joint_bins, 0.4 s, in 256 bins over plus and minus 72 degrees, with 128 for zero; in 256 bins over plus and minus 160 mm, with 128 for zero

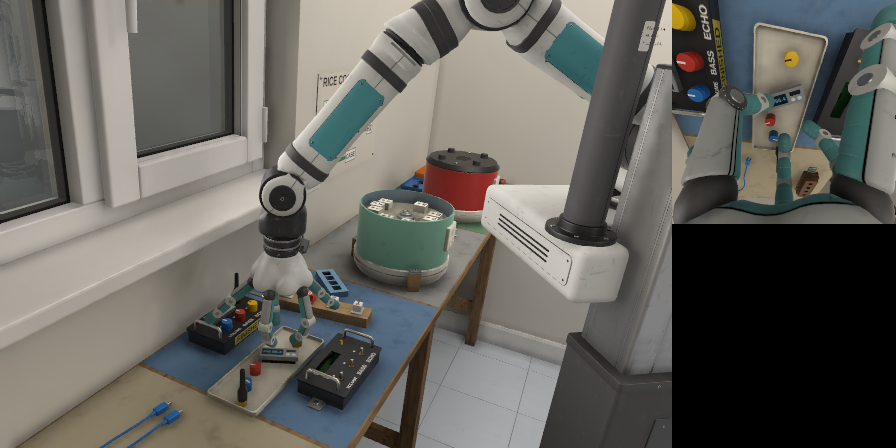R joints -83 51 92 0 37 -105, 132 570 74, 0 -1 -100, -99 -14 0, 48, tips 0 -32 146, 111 -36 130, 19 26 146, -18 26 146, -112 -36 129. Torso joints 730. Base. Camera -634 648 579, 91 -19 -37, -18 -98 7

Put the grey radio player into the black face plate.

128 134 126 128 123 128 78 128 128 128 128 128 128 128 128 128 128 128 128 128 128 128 128 128 128 128
